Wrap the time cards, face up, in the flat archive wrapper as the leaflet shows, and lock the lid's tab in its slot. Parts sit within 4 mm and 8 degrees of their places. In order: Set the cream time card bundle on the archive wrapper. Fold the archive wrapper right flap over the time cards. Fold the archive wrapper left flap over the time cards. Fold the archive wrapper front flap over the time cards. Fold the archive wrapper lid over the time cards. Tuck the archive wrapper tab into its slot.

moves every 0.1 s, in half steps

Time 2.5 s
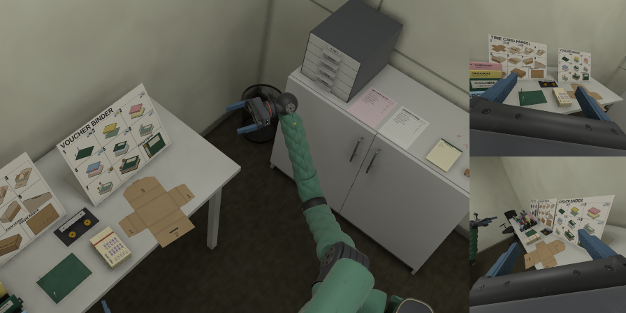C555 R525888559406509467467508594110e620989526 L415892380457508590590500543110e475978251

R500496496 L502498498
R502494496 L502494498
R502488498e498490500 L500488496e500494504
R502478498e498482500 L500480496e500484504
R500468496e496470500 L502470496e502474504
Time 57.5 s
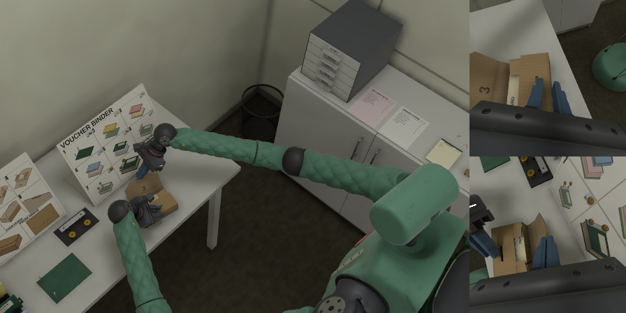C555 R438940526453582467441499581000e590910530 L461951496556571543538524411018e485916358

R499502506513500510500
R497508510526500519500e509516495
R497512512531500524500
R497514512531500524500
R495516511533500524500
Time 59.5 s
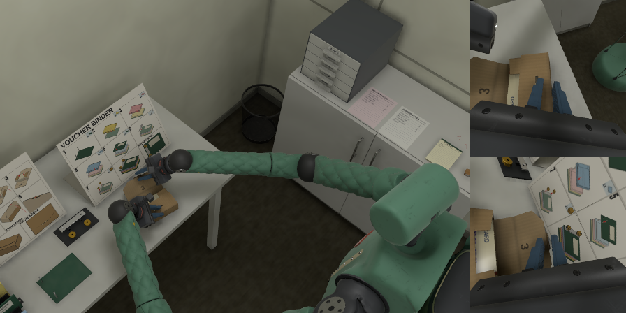C555 R437942530424565507455440567015e605922532 L461951496556571543538524411018e485916358

R522460533465512486500e483482506
R517482558466512484500
R509506561468514484500
R503526543469516486500
R501538522469518486500
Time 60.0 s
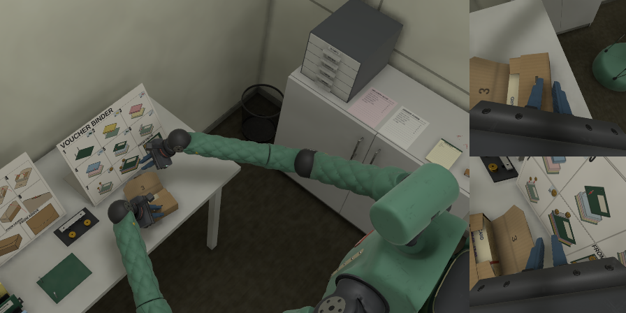C555 R440943542433575495459469586015e602918533 L461951496556571543538524411018e485916358

R505538507470518484500
R516514480472510485500
R529486457475502487500
R541470442477494489500
R542472436479490492500e501514488
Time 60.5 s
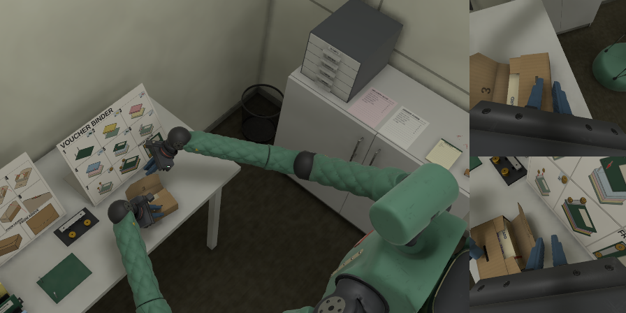C555 R446943534442579480461495592015e602920532 L461951496556571543538524411018e485916358

R528480453486490496500
R510490479494496499500
hold
hold
hold
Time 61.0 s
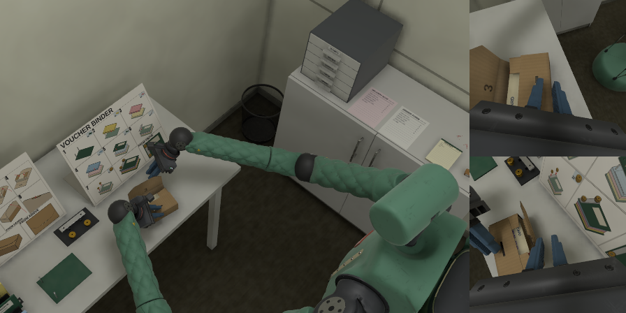C555 R448942529444579475458499591015e603922531 L461951496556571543538524411018e485916358

R506500487486492496535 L506502499
R507506471473486493500 L509502495
R509514455467482492500 L509502491
R509522443465484492500 L511500491
R503536440463484492500 L511500491
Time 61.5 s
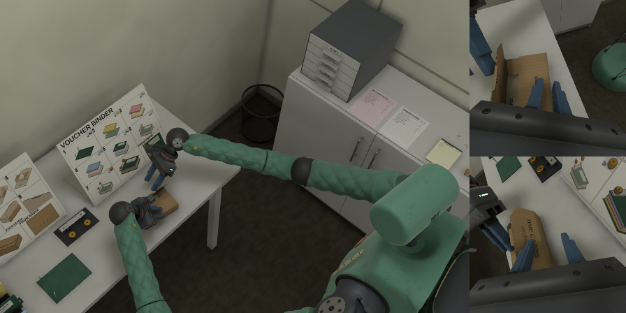C555 R449946519453572449448525582050e599923527 L462951495556571543538524411018e485916356

R498534451466486494500 L509502493
R502522464478492497500
R513512473494498499500
R516502480507500505500
R518500482513500510500
